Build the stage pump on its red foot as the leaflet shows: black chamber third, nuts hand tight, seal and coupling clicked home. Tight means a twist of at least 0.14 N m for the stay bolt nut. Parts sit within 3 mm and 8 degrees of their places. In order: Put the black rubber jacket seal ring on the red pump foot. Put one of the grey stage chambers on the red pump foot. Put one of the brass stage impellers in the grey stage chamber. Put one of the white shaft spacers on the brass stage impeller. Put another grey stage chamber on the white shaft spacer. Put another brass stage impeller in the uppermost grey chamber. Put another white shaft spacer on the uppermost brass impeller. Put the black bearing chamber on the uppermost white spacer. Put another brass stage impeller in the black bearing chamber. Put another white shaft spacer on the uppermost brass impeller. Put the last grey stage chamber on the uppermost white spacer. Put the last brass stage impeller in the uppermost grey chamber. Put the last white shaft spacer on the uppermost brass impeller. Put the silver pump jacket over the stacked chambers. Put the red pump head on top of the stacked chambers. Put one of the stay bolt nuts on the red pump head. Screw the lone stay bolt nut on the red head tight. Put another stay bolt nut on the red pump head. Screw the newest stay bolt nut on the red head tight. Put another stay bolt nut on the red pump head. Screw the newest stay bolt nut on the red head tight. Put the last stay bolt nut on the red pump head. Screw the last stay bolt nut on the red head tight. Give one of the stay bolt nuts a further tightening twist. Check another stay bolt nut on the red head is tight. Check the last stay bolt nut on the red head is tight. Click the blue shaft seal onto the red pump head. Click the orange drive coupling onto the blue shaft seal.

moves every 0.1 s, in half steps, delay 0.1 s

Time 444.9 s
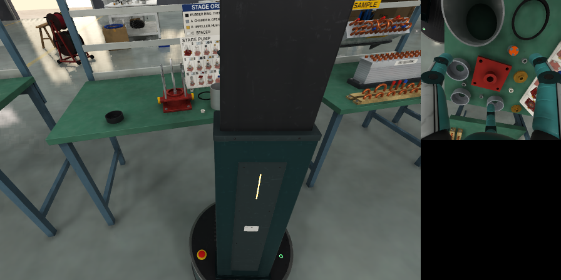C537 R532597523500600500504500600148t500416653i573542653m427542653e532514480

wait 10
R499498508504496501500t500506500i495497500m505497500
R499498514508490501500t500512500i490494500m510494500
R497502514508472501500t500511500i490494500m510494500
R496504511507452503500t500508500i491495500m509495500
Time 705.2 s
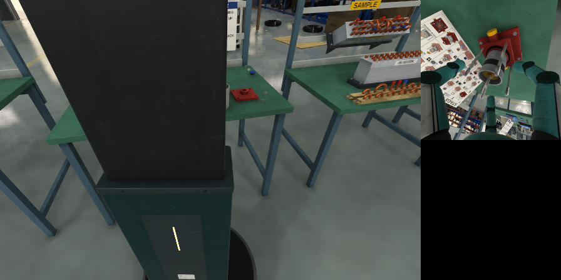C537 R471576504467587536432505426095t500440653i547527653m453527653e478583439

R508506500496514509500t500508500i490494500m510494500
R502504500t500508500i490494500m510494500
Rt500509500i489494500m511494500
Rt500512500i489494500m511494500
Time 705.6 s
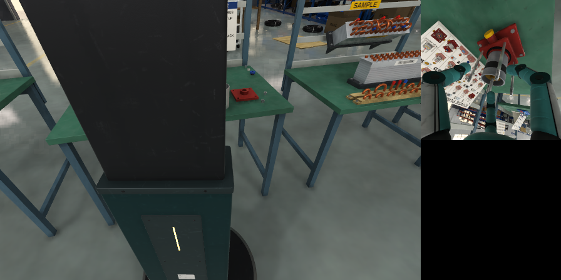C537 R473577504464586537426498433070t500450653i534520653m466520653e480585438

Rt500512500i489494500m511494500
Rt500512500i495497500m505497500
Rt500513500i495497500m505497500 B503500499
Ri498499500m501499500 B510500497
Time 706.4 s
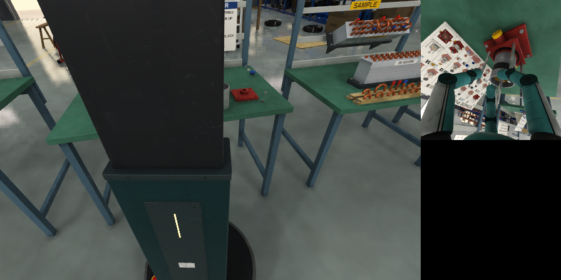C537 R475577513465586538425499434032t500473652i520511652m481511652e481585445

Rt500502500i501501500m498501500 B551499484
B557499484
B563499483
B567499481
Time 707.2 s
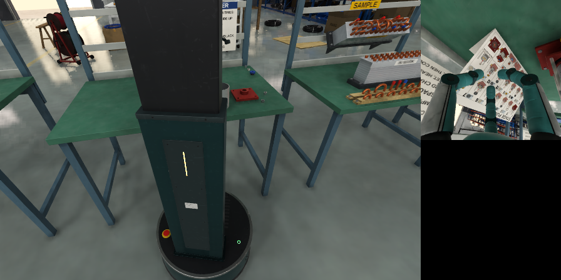C537 R496577565469586541418499442032t500476652i521512652m479512652e494585494

B570498479
B568499482
B564499484
B559499483
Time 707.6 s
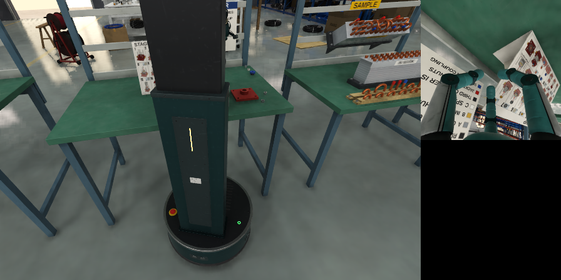C537 R510577593472586543415498447032t500476652i521512652m479512652e505585523

B552499484
R498498498 B546499487
B539499489
B531499492
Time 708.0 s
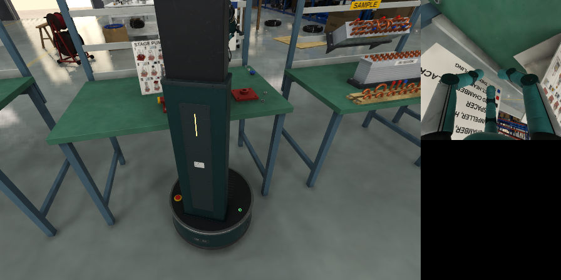C537 R522578613474586544413498451032t500476652i521512652m479512652e514585544

B522500495
B513500498
hold
hold
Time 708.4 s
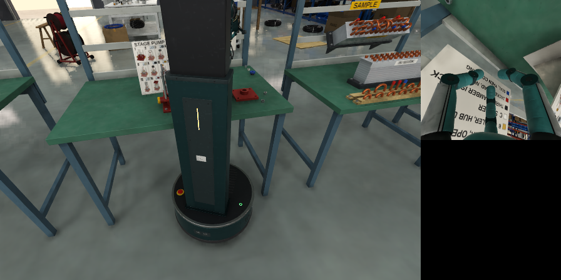C537 R526578621474586544412498452032t500476652i521512652m479512652e518585554

hold
hold
hold
hold
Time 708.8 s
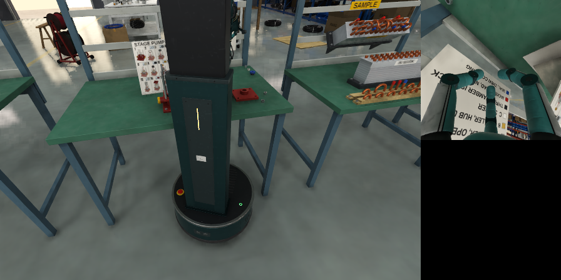C537 R526577620474586545412499452032t500476652i521512652m479512652e518585554

hold
hold
R511510504496498497500
R528524512493496493500
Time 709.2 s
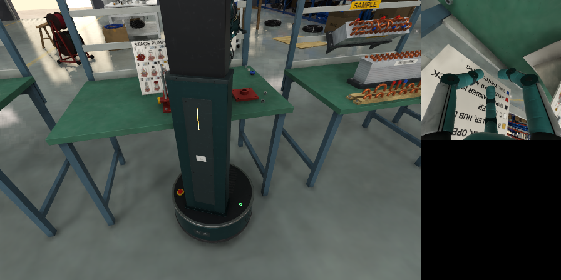C537 R526577620474586544412499452032t500476652i521512652m479512652e518585554

R553544522486494487500
R574564530479490484500
R589576535474488479500
R596584539474486477500
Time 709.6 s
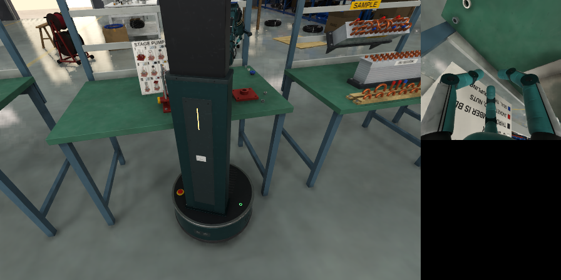C537 R539588625480593532415500447032t500476652i521512652m479512652e521584554

R598588539474486477500
R597588537474486479500
R587584533475484479500
R578580529479486482500
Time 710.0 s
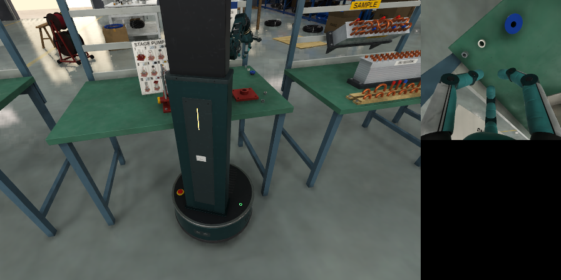C537 R559607631492599510422500438032t500476652i521512652m479512652e527577557

R551564520488490488500
R529546510496494491500
R511526504499496496500
hold
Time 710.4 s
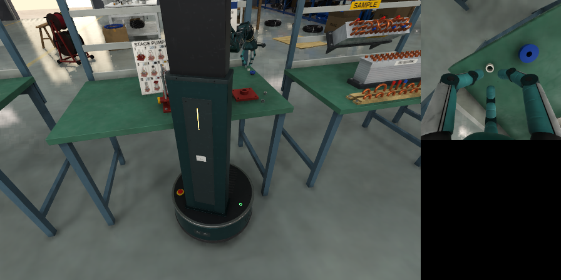C537 R569620634499600500426500432032t500476652i521512652m479512652e531569562

hold
hold
R500514500
R502528500
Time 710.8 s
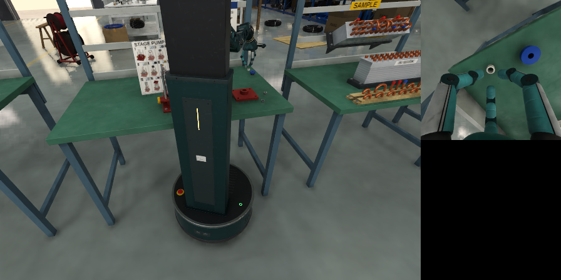C537 R569620635499600500427500432032t500476652i521512652m479512652e532568562

R502538498
R502536500500500498500
R502532500
R500522500
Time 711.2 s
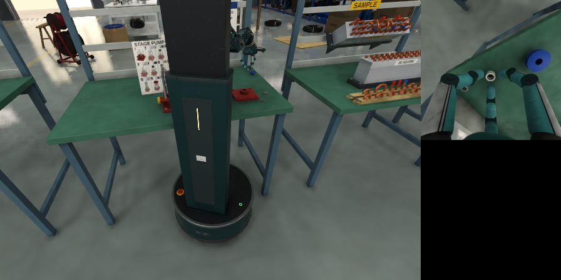C537 R570628635500600500427500432032t500476652i521512652m479512652e532568561

R500510500
hold
hold
Rt500502500i499499500m502499500
Rt500505500i497498500m504498500
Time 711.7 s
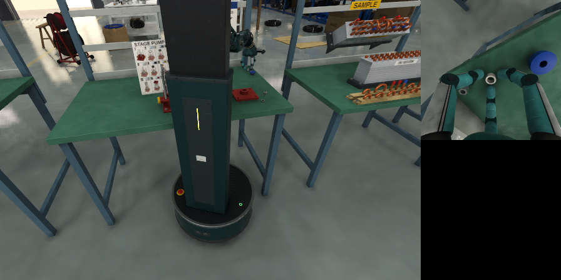C537 R570629635500600500427501432032t500476652i520512652m479512652e532568562

hold
Rt500505500i497498500m504498500
Rt500504500i497498500m503498500
Rt500504500i497498500m503498500
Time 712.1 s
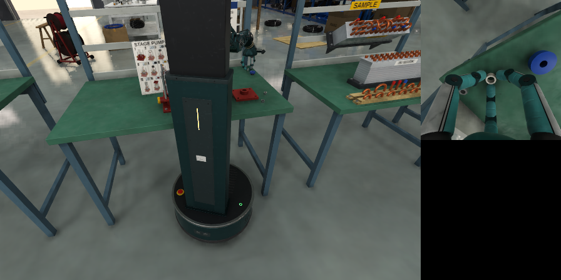C537 R570629635500600501427501432022t500481652i517510652m483510652e532568562

Rt500504500i497498500m503498500
Rt500505500i497498500m504498500
Rt500502499i498499499m502499499
Rt500504497i494496496m506496496
Rt500506496i492495495m508495495
Ri493496496m507496496
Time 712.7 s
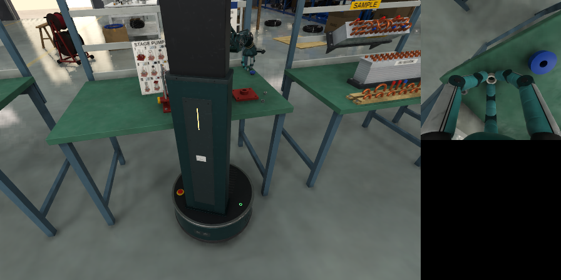C537 R570629635500600501427501432017t500484652i515509652m485508652e531569562

Rt500505498
hold
hold
R500492500
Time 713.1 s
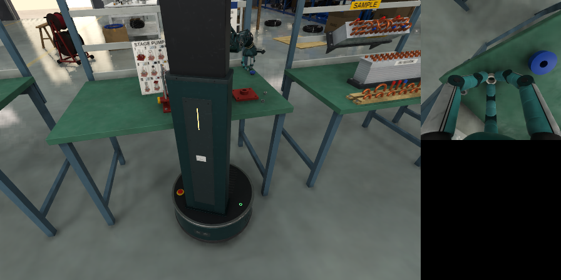C537 R570629635500600501427501432016t500485652i514508651m486508651e531569561

R500478500
R500460500
R494446499500502500500
R476434496500508502500
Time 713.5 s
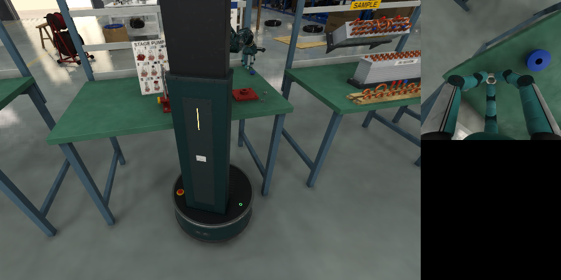C537 R570625635500600500427501432016t500485652i514508651m486508651e531569561

R454426493497512504500
R433420489495518505500
R417414486495520507500
R409410485495522507500
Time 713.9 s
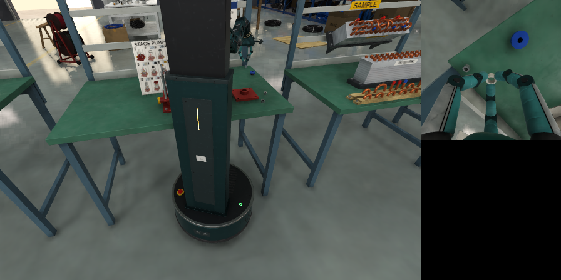C537 R561610633498600500421498439016t500485652i514508651m486508651e527569562

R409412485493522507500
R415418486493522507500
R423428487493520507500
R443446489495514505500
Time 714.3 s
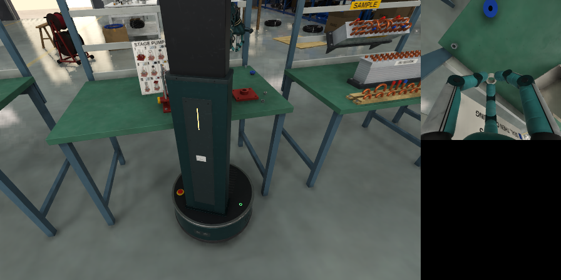C537 R543592630493600497413493452016t500485652i514508651m486508651e519566567

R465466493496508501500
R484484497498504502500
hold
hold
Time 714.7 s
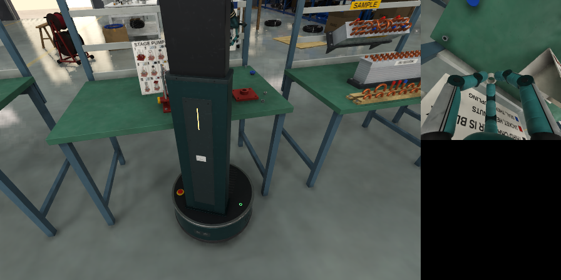C537 R534584629491600495410490459016t500484652i514508651m486508651e515562570

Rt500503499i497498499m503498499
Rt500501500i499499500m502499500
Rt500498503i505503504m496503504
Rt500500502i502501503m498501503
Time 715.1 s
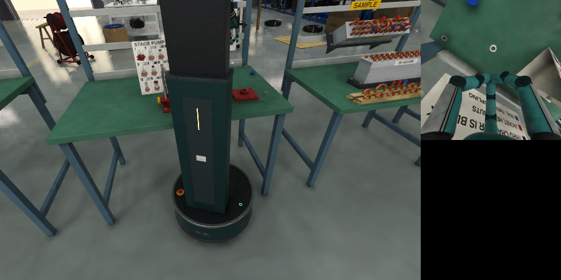C537 R534584629491599495410489459004t500489650i509505649m491505649e515561570

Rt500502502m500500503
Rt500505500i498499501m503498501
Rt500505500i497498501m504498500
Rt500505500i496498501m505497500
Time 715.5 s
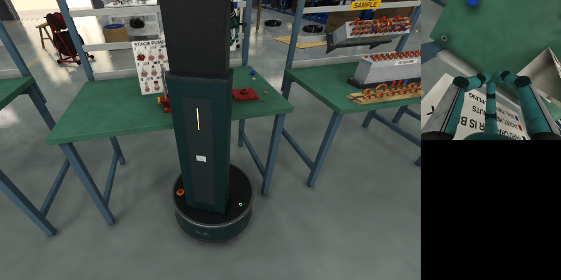C537 R534584629491599495410489459006t500491653i511506652m490506653e515561570

Ri495497500m505497500
R502500498t500495499i501500499m498501499
R507504493500504498500t500490499i506504499m493504499
R519512483500508498500t500485499i511506499m488507499
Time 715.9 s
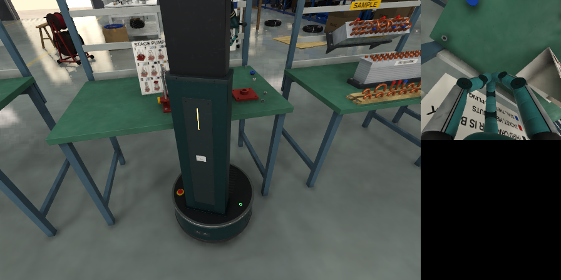C537 R534584629491599495410490459001t500492653i508505653m492505654e515561570

R537528466501512496500t500487500i511506500m488507500
R552544449503518496500
R565558435503524496500
R573562428501526494500i502501500
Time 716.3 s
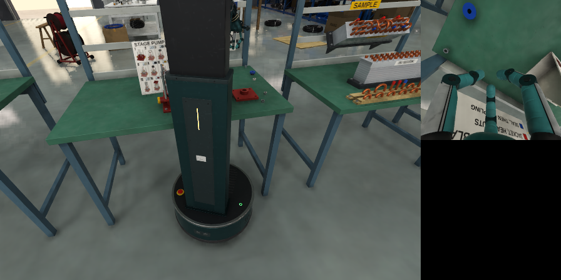C537 R541589622493600497406492467029t500476653i519511652m480512653e518569565

R573564424499526494500
R571564424499526494500
R572564422501524494500
R571562424501524494500
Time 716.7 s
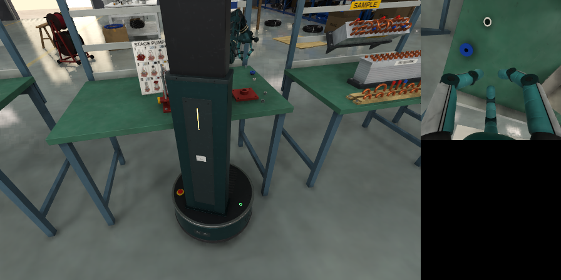C537 R556603606496600499401496485032t500475653i521512652m479512653e524583553

R564560431499522496500
R554556441499520496500
R534546462500512498500
R518532481500506498500
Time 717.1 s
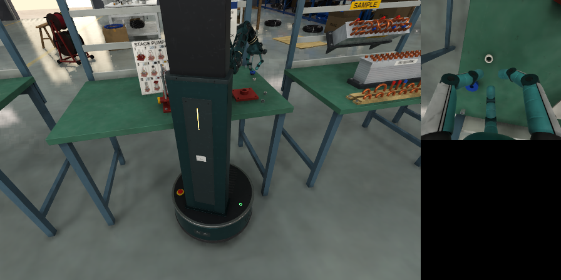C537 R570616591499600500400499501033t500475653i521512652m479512653e527592541

R507516493
hold
hold
R498502500
R498514500
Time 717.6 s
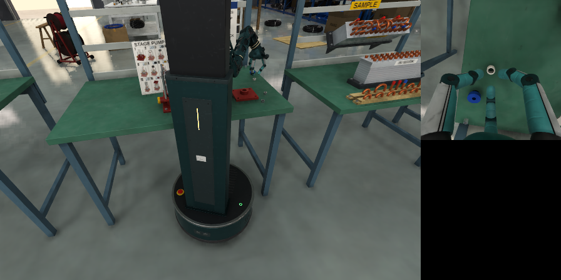C537 R572620589500600500400500504033t500475653i521512652m479512653e527594539

R500526500
R500536500
R500538500
R498532500
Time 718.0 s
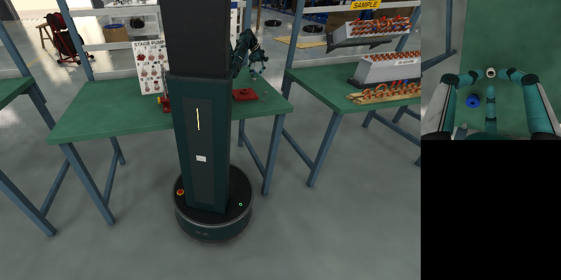C537 R572625589500600500400500504033t500475653i521512652m479512653e526596537

R498522500
R500512500
hold
hold
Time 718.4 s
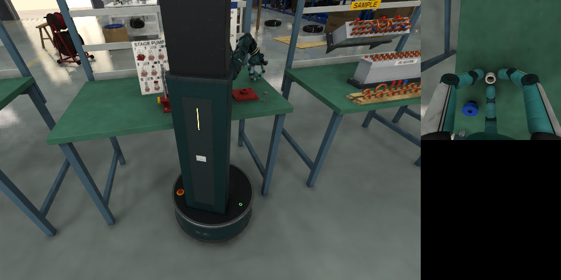C537 R572629589500600500400500504032t500476652i521512652m479512652e526597536

Rt500505500i496498500m504498500
hold
Rt500505500m504498500
Rt500505500i496498500m504498500
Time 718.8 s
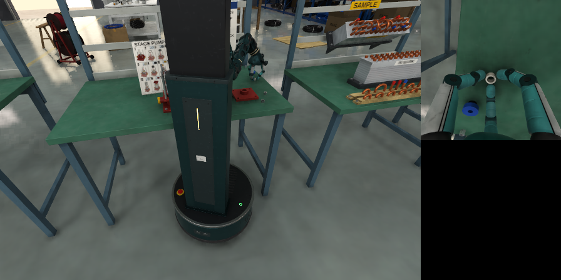C537 R572629589500600501400500504025t500480652i518510652m482511652e526597536

Rt500505500i496498500m504498500
Rt500505500i496498500m504498500
Rt500503500i496498500m504498500
Rt500503498i497498498m504498498
Rt500506497i493496496m508496496
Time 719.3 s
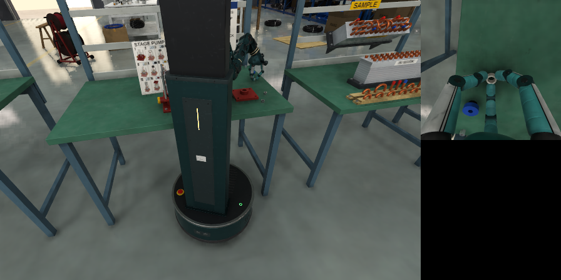C537 R572629589501600501400501504017t500484653i515509653m485509653e526597536

Ri492496495m508495495
Rt500506497
hold
Ri493496497
